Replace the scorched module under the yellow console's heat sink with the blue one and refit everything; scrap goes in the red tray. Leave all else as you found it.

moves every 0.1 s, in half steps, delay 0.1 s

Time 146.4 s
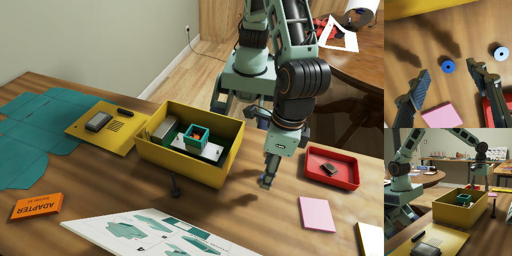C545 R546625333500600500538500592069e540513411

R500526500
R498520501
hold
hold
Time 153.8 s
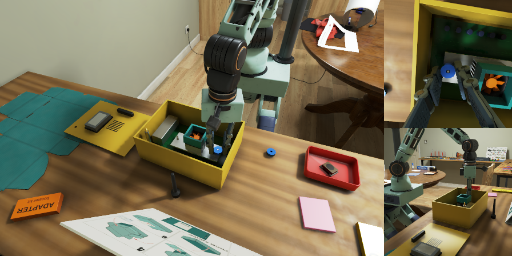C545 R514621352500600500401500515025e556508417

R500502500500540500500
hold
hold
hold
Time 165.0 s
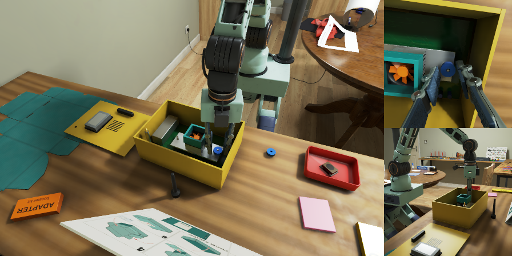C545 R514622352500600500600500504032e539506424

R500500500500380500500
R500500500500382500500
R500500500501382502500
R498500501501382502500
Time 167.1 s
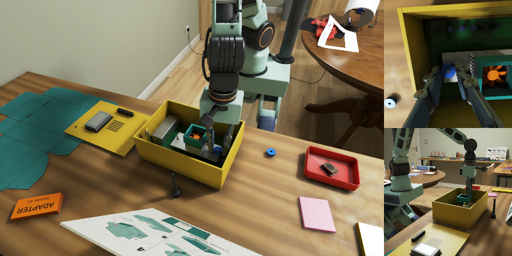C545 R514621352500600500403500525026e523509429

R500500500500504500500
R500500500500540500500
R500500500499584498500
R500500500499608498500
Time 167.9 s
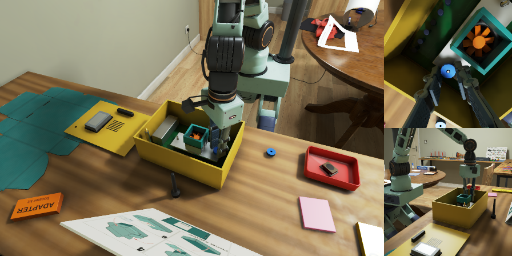C545 R514622352500600500464500593025e530507427

R502502499497616499500
R502502499497612499500
R501502497499614498500
R501502497499616498500
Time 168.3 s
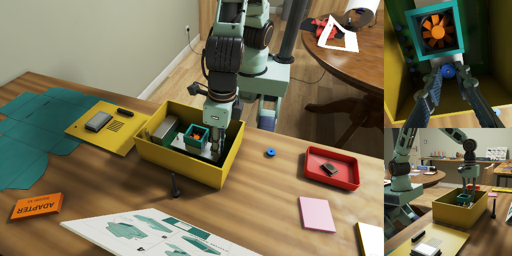C545 R514622352500600500547500588025e534507425

R501502497500614500500
R501502497500616500500
R500502496500614500500
R500502496499614498500
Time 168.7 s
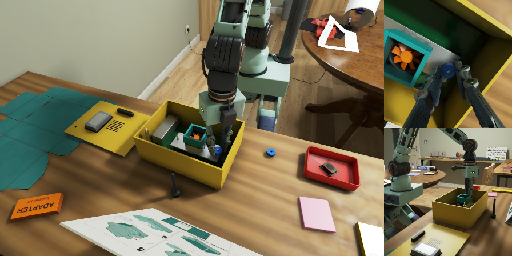C545 R514622353500600500598500521025e539506424

R500502496497616499500
R498502497497614499500
R498502497499616498500
R498502497499612498500
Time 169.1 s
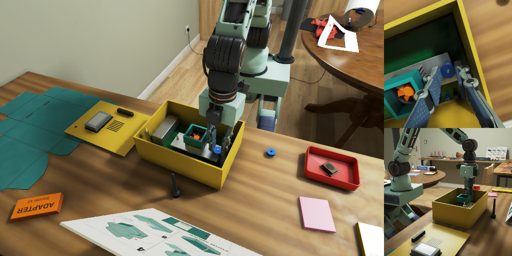C545 R515622352500600500579500439025e543506422

R498502497500614500500
R496502498498616501500
R497502499498614501500
R497502499500616500500
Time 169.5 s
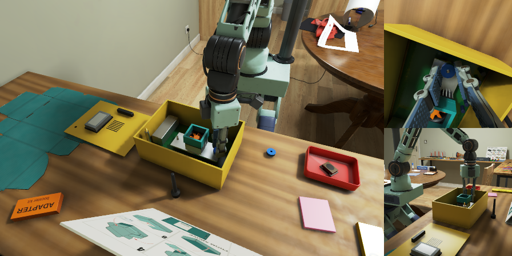C545 R515621352500600500506500400025e547506420

R497502499500614500500
R497502499498592501500
R498502501500566500500
R498502501500556500500
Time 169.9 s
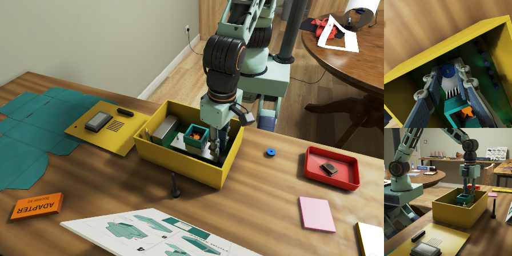C545 R515621352500600500433500426025e551507418

R498502501500550500500
R498502501500550500500
R498502501500552500500
R498502501501550502500
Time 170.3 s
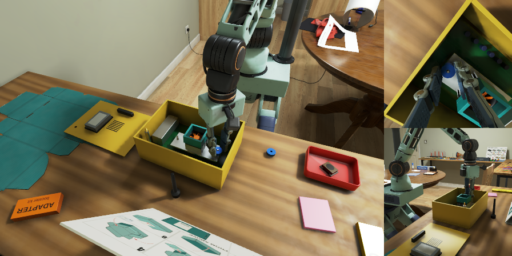C545 R514621352501600500409500459025e553507418

R498502501501550502500
R498504501500552500500
R498504501500550500500
R500504500500540500500
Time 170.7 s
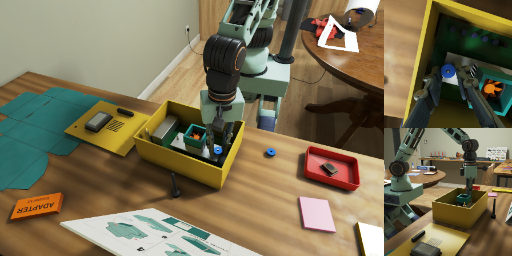C545 R514621352500600500400500496025e556508417

R500502500501526502500
R500502500500518500500
R500502500500518500500
R500502500500518500500
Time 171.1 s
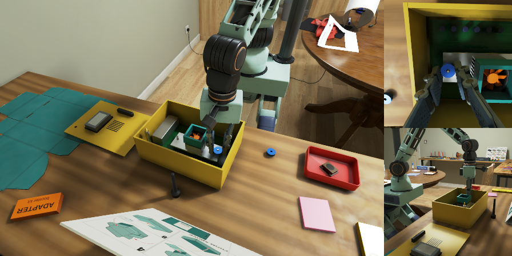C545 R514621352500600500402500518024e557508416

R500502500500518500500
R500502500500518500500
R500500500500498500500
hold
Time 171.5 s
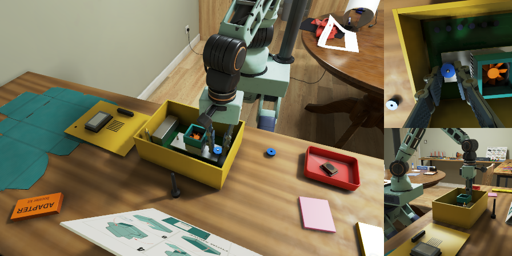C545 R514621352500600499405500530024e558508416

hold
hold
hold
R500500500500498500510
R500500500500498500508
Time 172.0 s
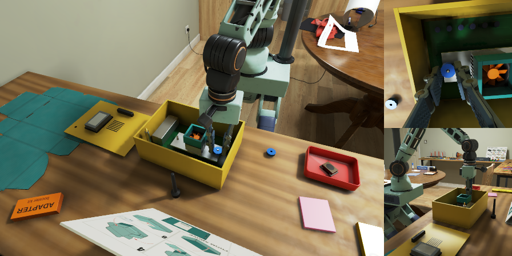C545 R514621352500600499404500527024e558508416

hold
hold
R500498500
R500482500
R500460500
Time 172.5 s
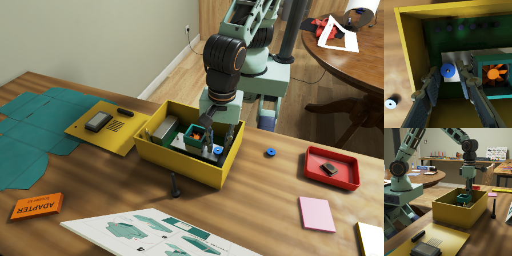C545 R514621352500600499404500527032e558508416

R500428500
R502404499500496500500
R512402500500460500500
R525422504501420502500
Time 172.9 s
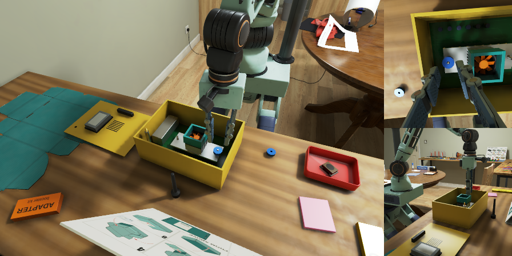C545 R514610352500600499404500526032e558505422

R550456506501398502500
R571494507503392501500
R588528509503392501500
R598550510500392500500
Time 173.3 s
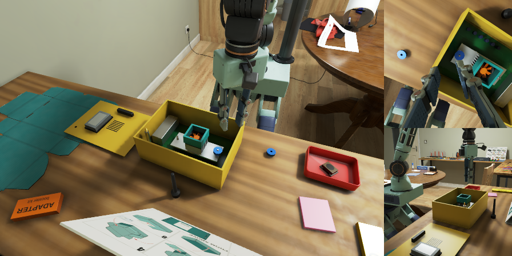C545 R524597353500600499409499458032e558501431

R597568511500396500500
R591576510500398500500
R581578509502398499500
R569578508502396499500
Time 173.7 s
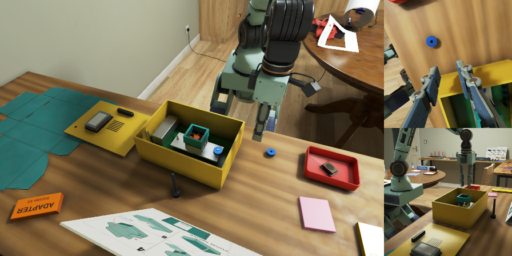C545 R545610355499600500466499406032e560500433

R544562505500410500500
R524544502499426498500
R510522501499456498500
R503508501500484500500
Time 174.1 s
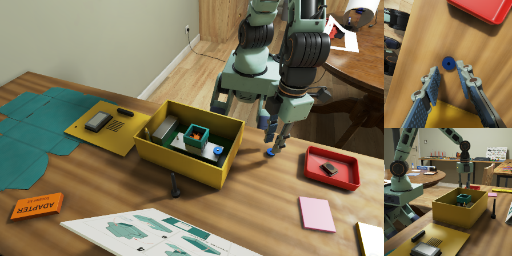C545 R556624357500600500533500405032e561502428

hold
hold
R501514497499502498508
R500526496
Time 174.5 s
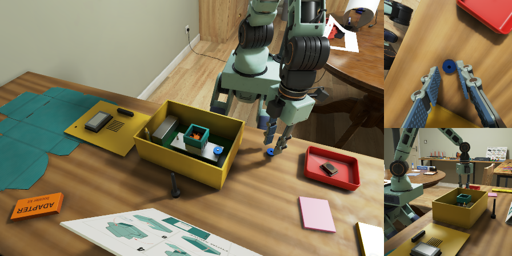C545 R556625357499600500539500408032e561502427

R500528496502502499500
R500520500
R500510500
hold
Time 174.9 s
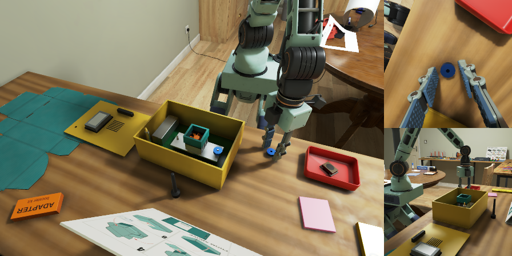C545 R556630356500600501538501408040e562504424

hold
R500500500499500498460
hold
hold
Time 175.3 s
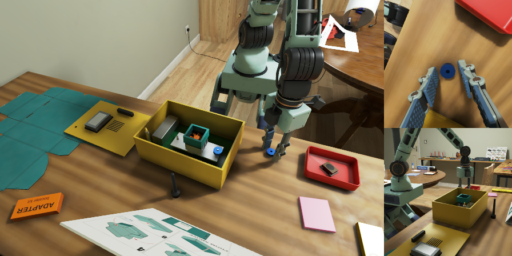C545 R556630356501600500538500408039e561504424

hold
hold
hold
R500488500501496502500
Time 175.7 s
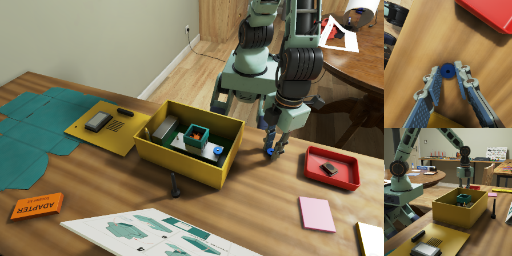C545 R556630356501600500538500408026e561504424

R500468500499488503500
R491440501498462501500
R475412505500426500500
R451400507500400500500
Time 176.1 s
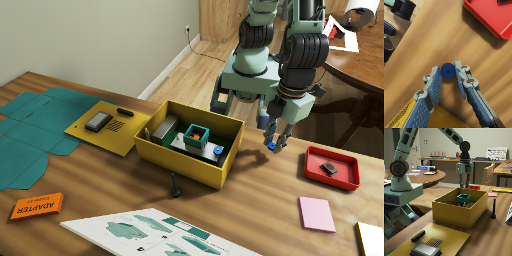C545 R555621356500600499557500418026e560502428

R428404511501392502500
R410414515501390502500
R396426516501390502500
R387440516501392502500
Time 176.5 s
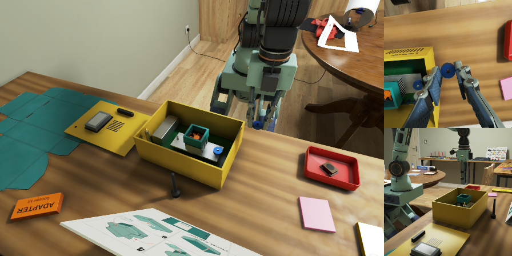C545 R538601359501600499599499484026e555498439

R384454518501396502500
R379466519501394502500
R379478519499392503500
R385492517499392503500
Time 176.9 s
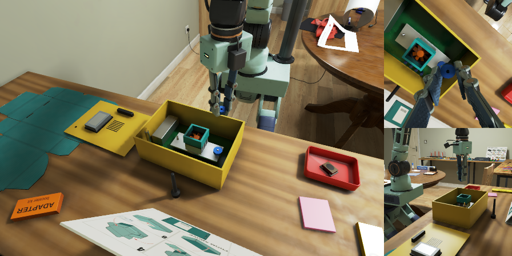C545 R513591363501600500581499558026e550498440

R392506516499390503500
R400520514499388503500
R416538511499384503500
R439554510499382503500
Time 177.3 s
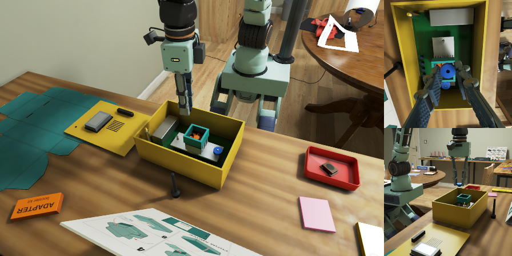C545 R490594366502600500513500599026e542501436

R466568506499382503500
R488568503499396503500
R497548499499430503500
R500528500498458501500
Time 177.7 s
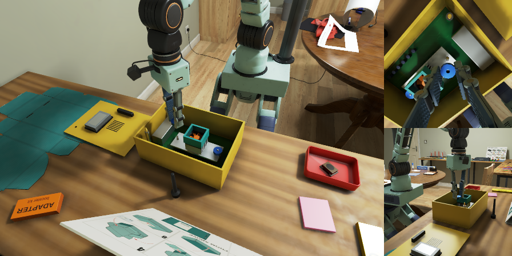C545 R484607367501600500438500579026e534504432

R501522502500468500500e465504520
R500522500500468500500e439510535
R497520499500470500500e432514539
R501518497497472499500e438516536
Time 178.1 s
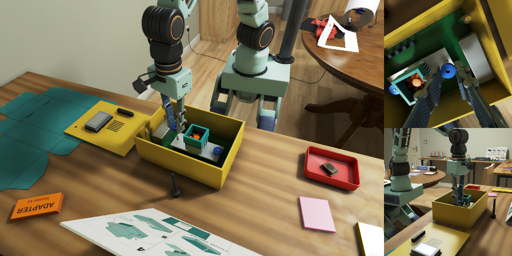C545 R484613368500600501420500561026e527505435

R502520499497482499500e456514523
R502522499e474510508
R502514499e488506500
hold
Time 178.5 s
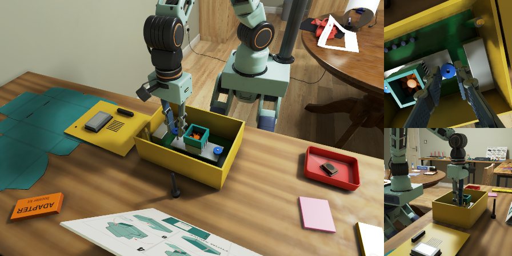C545 R484617367501600500414501552026e517508440

hold
R501502497
R501504497e489506502
R499508498e486508504
